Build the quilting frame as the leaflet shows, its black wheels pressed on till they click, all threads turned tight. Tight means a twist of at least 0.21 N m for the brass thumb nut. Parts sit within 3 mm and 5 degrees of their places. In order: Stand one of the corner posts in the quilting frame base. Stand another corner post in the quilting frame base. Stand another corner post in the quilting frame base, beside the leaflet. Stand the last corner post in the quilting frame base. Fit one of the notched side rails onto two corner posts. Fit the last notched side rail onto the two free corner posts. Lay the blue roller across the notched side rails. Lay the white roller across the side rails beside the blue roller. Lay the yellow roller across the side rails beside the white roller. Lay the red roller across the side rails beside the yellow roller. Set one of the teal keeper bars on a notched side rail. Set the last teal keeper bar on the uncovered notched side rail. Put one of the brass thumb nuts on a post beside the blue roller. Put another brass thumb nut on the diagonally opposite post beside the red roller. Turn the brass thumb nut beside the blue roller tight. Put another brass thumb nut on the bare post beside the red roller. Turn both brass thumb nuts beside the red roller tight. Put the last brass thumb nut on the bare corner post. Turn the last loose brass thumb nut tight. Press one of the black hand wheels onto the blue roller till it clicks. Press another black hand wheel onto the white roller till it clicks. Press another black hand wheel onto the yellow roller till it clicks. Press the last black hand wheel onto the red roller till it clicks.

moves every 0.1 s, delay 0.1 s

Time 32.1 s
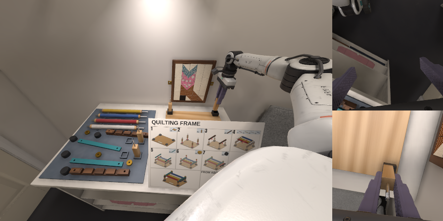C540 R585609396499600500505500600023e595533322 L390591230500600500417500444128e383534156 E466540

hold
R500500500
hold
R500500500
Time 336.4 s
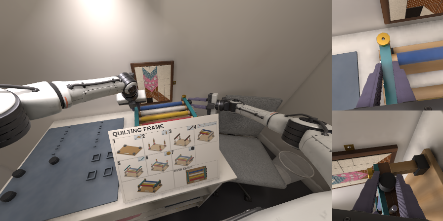C540 R538611403417524550507594467033e601566300 L455606379489587549598501521021e427530282 E483540

R499500499500499501500 L505500500500501498500
R504500500500500500500 L500500500500500499500
R508500502500501500500 L496500500500499500500
R508500502 L495500500
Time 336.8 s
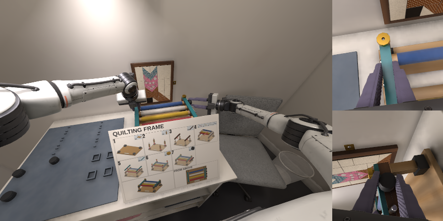C540 R539611403417524550507594467033e601566300 L455606379489587549598500521021e426531282 E483540

hold
hold
hold
R501500500 L498500500
R498500500499500500511 L500500500500500501516
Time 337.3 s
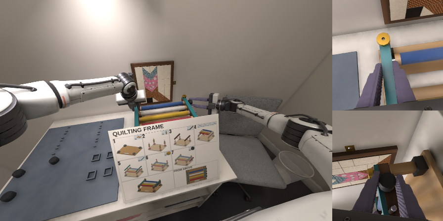C540 R539611404417524550507594467033e601566300 L455606379490587549598499521021e426531282 E483540

R497499499
R498499499500500500500
hold
hold
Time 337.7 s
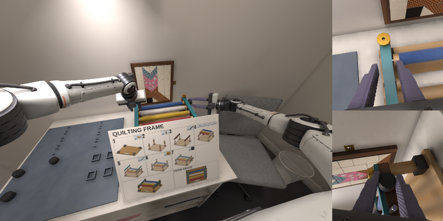C540 R539610403417524550507594467039e602566300 L454606379489587549598500521037e426531282 E483540

hold
R502500500 L500498500
R511499498 L500486500
R521496495 L500473500
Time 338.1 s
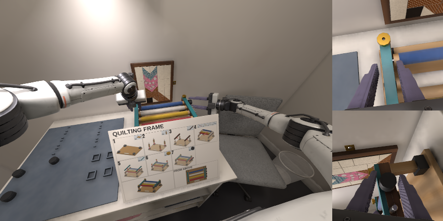C540 R539610403417524550507594467044e602566300 L455605378489587549598500521037e426529281 E483540

R523487490 L500470500
R518477485 L501476500
R511469481 L500486500
R504464478
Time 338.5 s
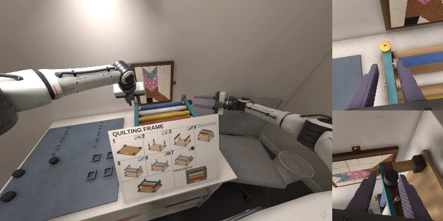C540 R548603398417524550507594467044e613559293 L455594379489586549598500521037e425525281 E483540

R499462477
R497464479
R497471484
R498481489
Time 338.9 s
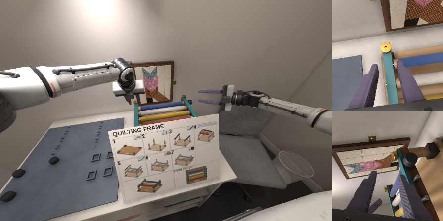C540 R548587389417525551507594466044e622550284 L455594379489587549598500521037e425525281 E483540

R499490494
hold
hold
hold
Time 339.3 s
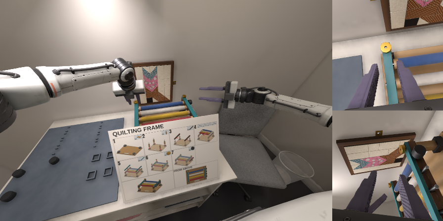C540 R547584387417524550507594467044e623549283 L455594379489586549598500521037e425525281 E483540

B500500502
B500500510
B500500520
L498500500 B500500531
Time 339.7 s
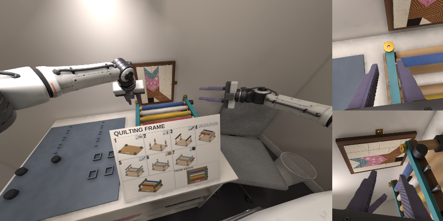C540 R547584387417524550507594467044e623549283 L455594379489586549598500521037e425525281 E483540

R498500500 B500500541
Le500497499 B500500550
B500500558
L499500499 B500500565
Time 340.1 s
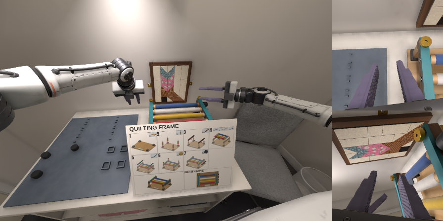C540 R547584387417524550507594467044e623549283 L454594379489586549598500521037e425524280 E483540

R499500501 B500500570
B500500574
B500500577
B500500579
